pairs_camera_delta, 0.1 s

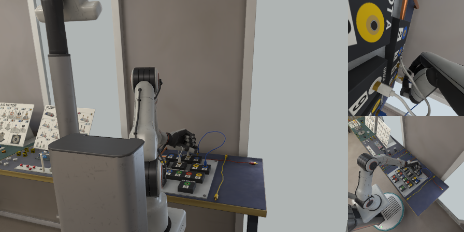R 139 194 1411, 93 38 -3, 11 -20 97, 0, tips 24 52 155, 26 78 158, 9 64 89, -14 62 79, -31 60 72. Base. Camera 1477, -2 -97 -26

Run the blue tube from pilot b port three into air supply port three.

position x=-2 y=+10 z=+4 rotation rx=+0.1 ry=-0.1 rz=-0.2 thumb thumb_x=+2 thumb_y=+15 thumb_z=-7 index index_x=+3 index_y=-15 index_z=-9 middle middle_x=+0 middle_y=+0 middle_z=+0 ring ring_x=+0 ring_y=+0 ring_z=-1 little little_x=+1 little_y=-1 little_z=+0
